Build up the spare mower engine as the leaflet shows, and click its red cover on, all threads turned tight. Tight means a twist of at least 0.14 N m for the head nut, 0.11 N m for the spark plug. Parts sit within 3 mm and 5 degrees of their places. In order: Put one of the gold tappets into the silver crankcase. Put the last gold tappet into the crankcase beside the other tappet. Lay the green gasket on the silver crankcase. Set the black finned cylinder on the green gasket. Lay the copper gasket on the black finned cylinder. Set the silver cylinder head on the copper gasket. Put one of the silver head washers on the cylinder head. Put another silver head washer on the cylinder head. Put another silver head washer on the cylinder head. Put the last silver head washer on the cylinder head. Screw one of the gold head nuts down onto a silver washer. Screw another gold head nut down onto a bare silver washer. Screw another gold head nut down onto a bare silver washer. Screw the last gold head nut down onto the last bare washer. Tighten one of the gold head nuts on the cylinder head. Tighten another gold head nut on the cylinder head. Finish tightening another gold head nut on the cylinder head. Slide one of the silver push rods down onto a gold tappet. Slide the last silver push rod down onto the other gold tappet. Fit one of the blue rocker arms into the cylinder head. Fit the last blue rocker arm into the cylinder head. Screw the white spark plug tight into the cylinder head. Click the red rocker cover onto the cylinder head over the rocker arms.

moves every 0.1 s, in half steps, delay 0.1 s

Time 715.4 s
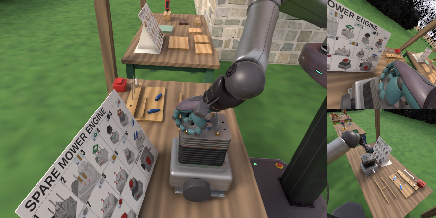C536 R519601370500600500429500570002t516535606i519558609m506545563r489543556l478542551e576518428

hold
hold
hold
hold
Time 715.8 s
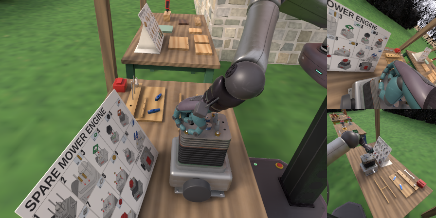C536 R519601370500600500429500570001t516535606i519558609m506545563r489543556l478542551e576518428

Rt504513494i502487492
Rt499500500i500499500
Rt500498500i500502500
Rt500496500i500504500
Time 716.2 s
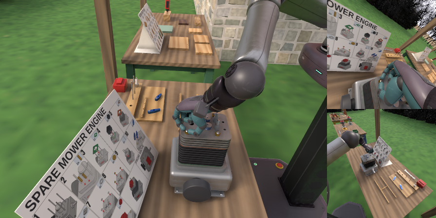C536 R519601370500600500429500570002t516535607i518558609m506545563r489543556l478542551e576518428

hold
Rt500498500
Ri500502499m500499504r500498502l500499501
Rt501500500i500501499m500499506r500499504l500500503
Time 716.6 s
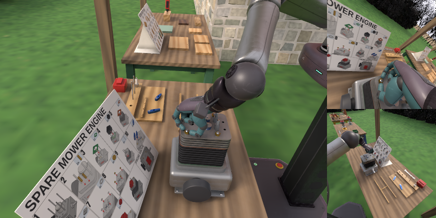C536 R520602370500600500429500571007t516531606i518562609m506545563r489543556l478542551e575519428

Ri500500499r501497505l500499504
Rm500500506r500499506
Rm500500505l501498505
Rm500499505r500501503l501498503
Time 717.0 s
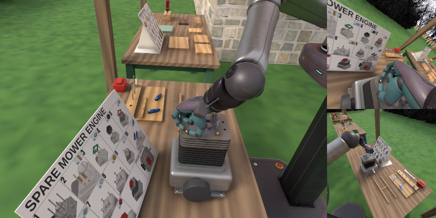C536 R519602370500600500429500571007t517531606i518563608m506544570r490540562l478541555e575519428

Rr500500502l501499503
Rr500500502
R502496504500498500500l500500501
R504482515500492500500l500500501
R504468529500484500500
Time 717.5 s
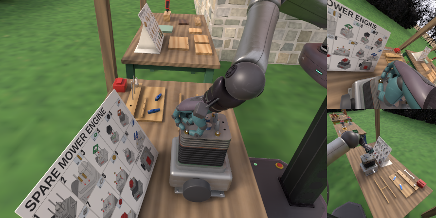C536 R519602370500600500429500571006t517531606i518563608m506543574r490540566l479539559e575519428

R505462548500472500500
R505468562500462500500
R505476572500456500500
R506482575500454500500
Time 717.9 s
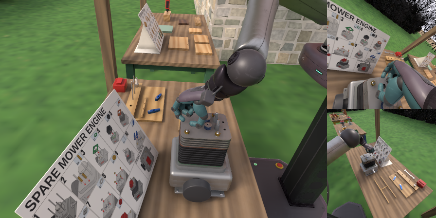C536 R520598375500600501423499563006t517531606i518563608m506543574r490540566l479539559e576512437

R507488573500454500500
R508494569500458500500
R508506552500468500500
R505516535500478500500
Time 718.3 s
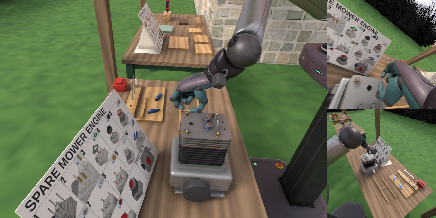C536 R520595387500600501408499539006t517531606i518563608m506543574r490540566l479539559e579506452

R505518518
hold
hold
hold
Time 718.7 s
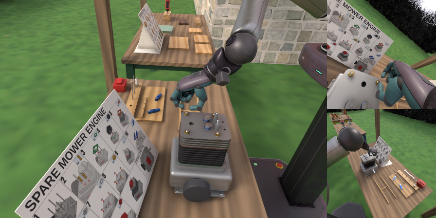C536 R521597392500600501405499530006t517531606i518563608m506543574r490540566l479539559e580505458

R502498501
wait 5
R502506501498500499500
R502516501
R502522501
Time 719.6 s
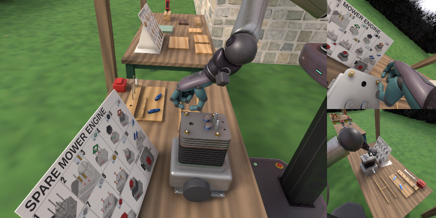C536 R521598392500600501405500530006t517531606i518563608m506543574r490540566l479539559e580505458

R502522501
hold
R503508502
hold
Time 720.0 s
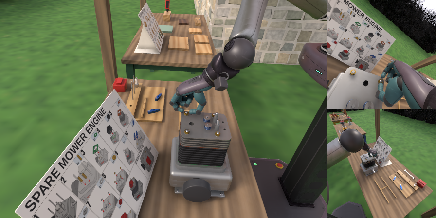C536 R521601391500600500405500530006t517531606i518563608m506543574r490540566l479539559e579507457

hold
hold
Rt500505500i500495500
hold
Ri500495500
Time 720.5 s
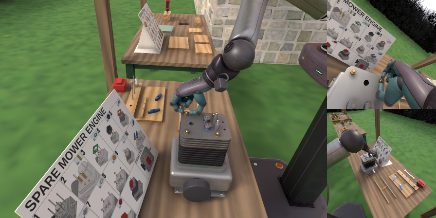C536 R521602391500600500405500530005t517532606i518562608m506543574r490540566l479539559e579507457

Rt500499500i500499500
R503498502500506500500t501501498i501496497m500500499r500500499l500500499e497506500
R503498502500530500500t501502498i501495497m500500498r500500498e489516480
R504498501500554500500l500500498
R504498501499550502500t501503499i501495498m500500498r500500498
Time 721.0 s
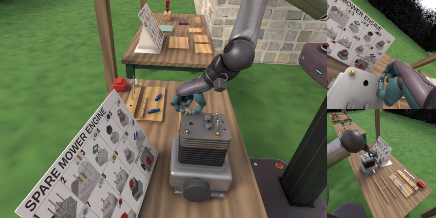C536 R521602392500600500405500532001t517535606i518559608m506543573r490540565l478539559e579508457

R506498499499532502500t501504498i501494498
R504500501t501505498m500500498r500501498l501501499
Rt501506497i501493496l501501499
Ri501492496
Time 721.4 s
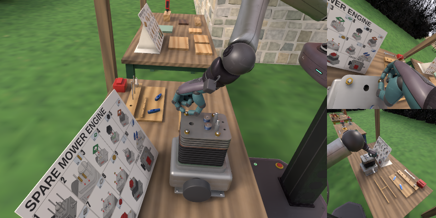C536 R521602392500600500416500554001t517534606i519559608m506543571r490540563l478539557e577510452

Rt501507497m500500499l500500499
Rt502508496i502491495r500500499
Ri502490495l500500499
hold
Rt502510495i502489494m500500499r500500499
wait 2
Rt500506497i500494497
R503500500t499500500i499500500m500500501
Rt500498500i500502500
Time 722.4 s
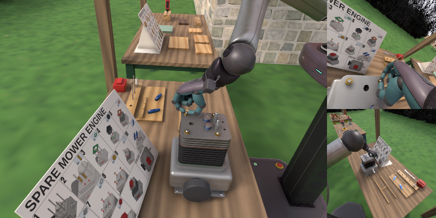C536 R521602392500600500416500554001t517534606i519559608m506543569r490541561l479540555e577510452

Rt500496501i500503500
Rt500498500
Rt500499500
Ri500501500r500500501l500500501
Rm500500503r500500502l500500502
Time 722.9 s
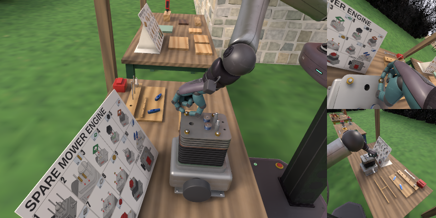C536 R521602391500600500416500554005t517532606i518562608m506543569r490541561l478540555e577510452

Rm500500504
Ri499500500r500500502l500500502
Rm500500502r500500502
Rr500500502
R502498501500498500500r500500502l500500501
R502498501500486500500
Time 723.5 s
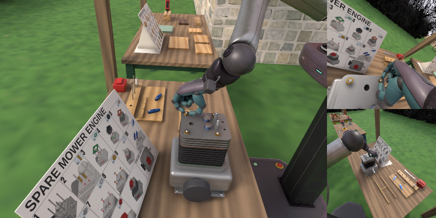C536 R521602391500600500416500554005t517532606i518562608m506543573r490541564l478540558e577510452

R500498503500470500500r500499501
R500498503500460500500l501499501
R502498504502456501500
R502498504502468501500
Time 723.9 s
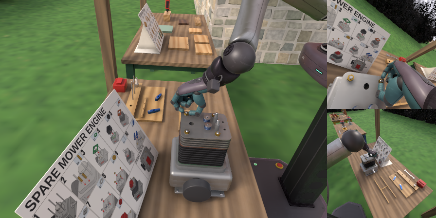C536 R521602392500600500410500544005t517532606i518562608m506543574r490540566l478540559e578509455

R503498502500480500500
R502498501500492500500
hold
hold
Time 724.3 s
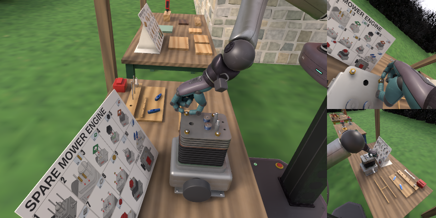C536 R521602392500600500405500530005t517532606i518562608m506543574r490540566l479539560e579508458

hold
Rt501505500i501494499
hold
Rt500504500i501495500
Rt500502498i501496498
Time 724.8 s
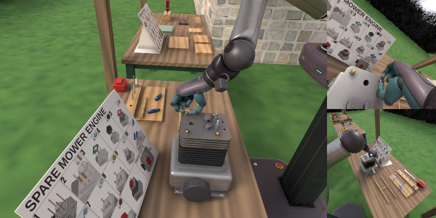C536 R521602392500600500405500530001t518535606i518559608m506543574r490540566l479539560e579508458

Rt501512493i502488492m500500498r500501498l500500498
Rt502520486i504480485m500500497r500500497
Rt503523484i505478483m500500497l501500497
Rt504524484i506476483m500500497r500500497
Rm500500497r500500497l501501497
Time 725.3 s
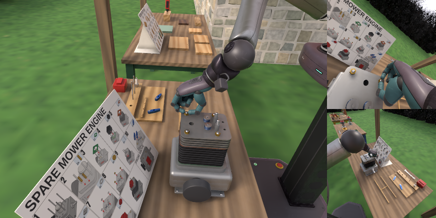C536 R521602392500600500405500530001t518535606i518559608m506543571r490540564l479539557e579508458

Rt503524483i505476482m500500497r500500497
Rm500500497r500500497l500500498
Rm500500497r500500497l500500498
R502500501500504500500
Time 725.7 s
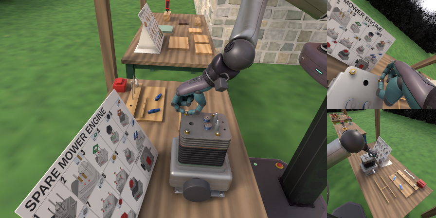C536 R521601392500600500405500530001t518535607i519558609m507543567r490540560l479540554e579508458

R502500501500518500500m500500497r500501498l500501498
R503500502500532500500
R503500502500530500500
Rm500501499r499501499l500501499
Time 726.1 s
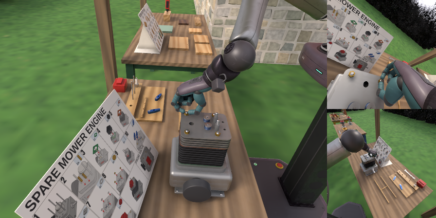C536 R521601392500600500407500537001t517535607i519558609m507543564r490541558l479540552e578508456

R503500502
hold
Ri505476481m500501500r500501499
hold
R503500502500506500500
R503500502500512500500
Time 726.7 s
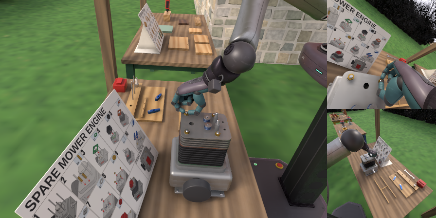C536 R521601391500600501410500544001t517535607i519559609m507545563r490542556l478542551e578508454

R503500502500516500500
hold
hold
hold
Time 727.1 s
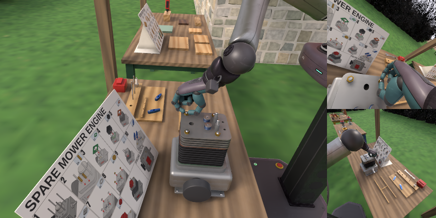C536 R521601391500600501413500549001t516535607i519559609m507545563r490542556l478541551e578509452

hold
Rt503513493i502486492
Rt499500500i500499500
Rt499498500i499502500
Rt499495500i498505500
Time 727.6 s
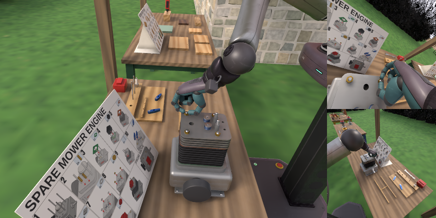C536 R521601392500600501414500550001t517535607i521558609m507545563r490542556l478541551e578509452

hold
Rt500498500i499503500m500500501r500500501l500500501
Rt501500500i499501499m500499505r500500503
Ri499500499m500498507r500499503l501498505
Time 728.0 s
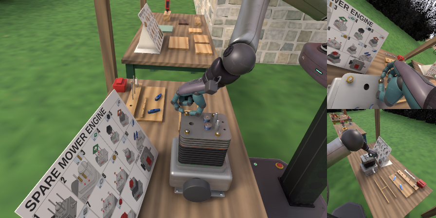C536 R521602392500600501414500551007t516531607i519563609m507545563r490542556l478541551e578509452

Ri500499499m500498508r500498507l500499503
Rm500500506l501497504
Rl501498503
Rm500501502r500500502
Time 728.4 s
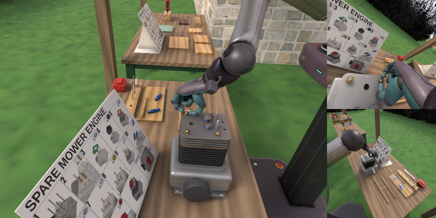C536 R521602392500600501414500551006t517531607i518562608m507543572r490540563l478540555e578509452

Rr500500502l500500502
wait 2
R502490501l500501501
R502482501
R502466501
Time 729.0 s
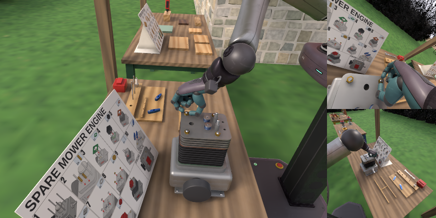C536 R521602392500600501414500551006t517532607i518562608m507544574r490540566l479538559e578509452

R503454502
R502448504
R503450502
R502464501e505490506
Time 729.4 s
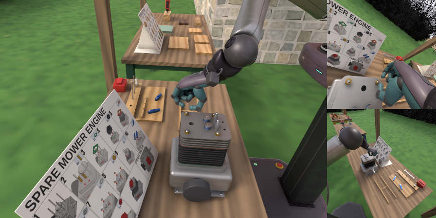C536 R521596392500600501414500551006t517532607i518562608m507544574r490540566l479539559e579506453

hold
hold
hold
hold
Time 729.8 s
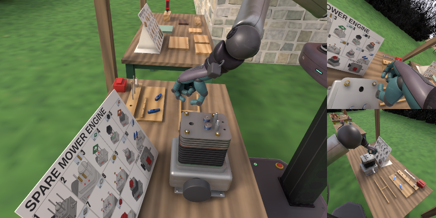C536 R521591392500600501414500551006t517532607i518562608m507544574r490540566l479539559e580504454

R503498502
Rt501497504i499504506
Rt501486514i497517515
Rt500470517i497533516
Rt498464512i498534509
Rt499470504i500525501
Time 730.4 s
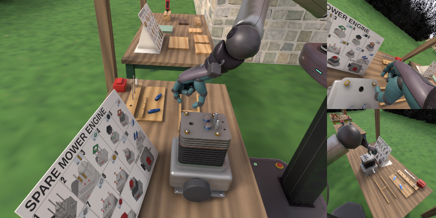C536 R521591392500600501414500551029t518518620i515580623m507544574r490540566l479539559e580504454

Rt498484499
hold
Ri500501500
R499498504t499506501i500495502
R488500524505494496500t500511501i500488501
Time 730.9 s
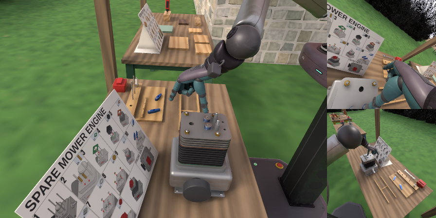C536 R521591392500600501414500551071t516489623i515605624m507544574r490540566l479539559e580504454

R472502546512488494500t500514501i500488501
R453510574520480489500t500512500i500488500
R439516594526474487500t500511500i500488500
R434524605532470486500t500512500i500488500
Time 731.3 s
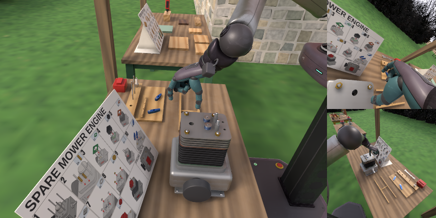C536 R517592397503600506411500546050t515503625i515591625m507544574r490540566l479539559e580504456

R429526611534470487500t500512500i500488500
R429528611534470490500t500511500i500488500
R431528613536470491500t500509500i500488500
R431530613535468493500t500508500i500488500
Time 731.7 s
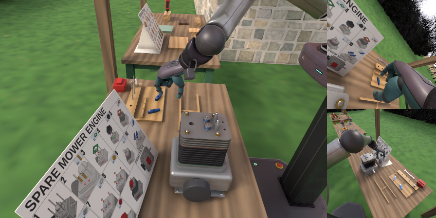C536 R506596415508597524405500531028t515516625i515576626m507544574r490540566l479539559e579508459

R431530613536468494500t500509500i500494500e492536519
R432532611535468495500t500510500i500494500
R432532611536468498500t500505498i501492498
R433534612536470498500t502521493i504475491m500500498r500501498l500500498
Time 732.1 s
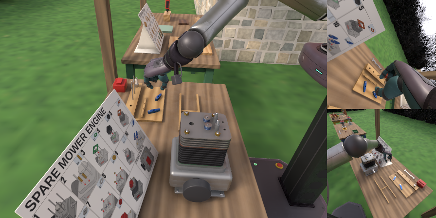C536 R494601433506590544401500514012t515527625i515566626m507544574r490540566l479539559e578513462

R433534612536470501500t500506498i501493498m499500500r500501500l501500500
R433534612536468501500t502520493i503484493m500500498r500501498l501500499
R433534612537468504500t499493503i498512504m500500502r500500501l500500501
R435536613535468505500t500498501i499504502m500500501
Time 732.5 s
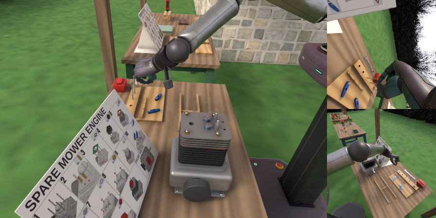C536 R483606452498579561400500497000t516539621i518551622m506544573r490541565l479539559e577519464

R436538612535468505500t499492503i498511504l500500501
R441536605534470507500i498506502
R446536594529474508500i499505501e495564514
R461536570521480508500
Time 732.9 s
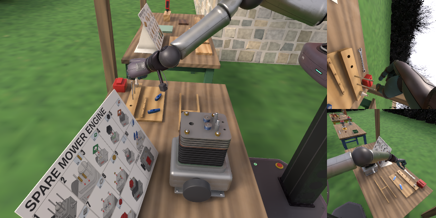C536 R471612470485565574402501480004t515533624i516560625m506544574r490540566l479539559e576527466

R476536544t500499500
R491526520
hold
R502504501502498501500
